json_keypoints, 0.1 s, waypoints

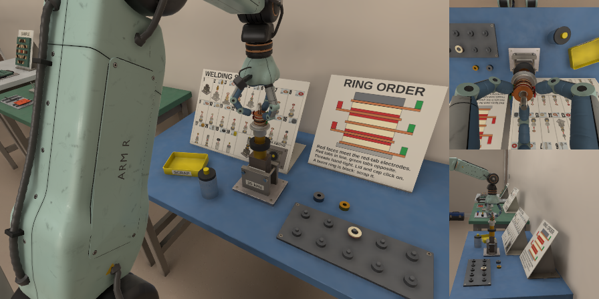R 482 51 257, -1 0 -100, 50 87 -1, 39, tips 0 -28 133, 24 14 132, -23 14 133. Base. Camera -42 -220 559, 66 50 -57, 55 -83 -8
{"arm": {"points": [482.7, 51.8, 376.8, 467.2, 25.6, 257.0, 496.8, 77.1, 256.7], "thumb": [0.0, -28.0, 132.6], "index": [24.2, 14.2, 132.3], "middle": [-23.5, 13.6, 133.0]}, "base": [0.0, 0.0, 0.000]}

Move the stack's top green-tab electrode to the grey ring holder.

{"arm": {"points": [483.2, 51.1, 376.7, 470.8, 30.4, 256.9, 494.1, 70.9, 256.6], "thumb": [0.0, -22.9, 132.7], "index": [17.3, 10.0, 132.4], "middle": [-18.5, 10.7, 133.0]}, "base": [-0.5, -0.4, 0.000]}
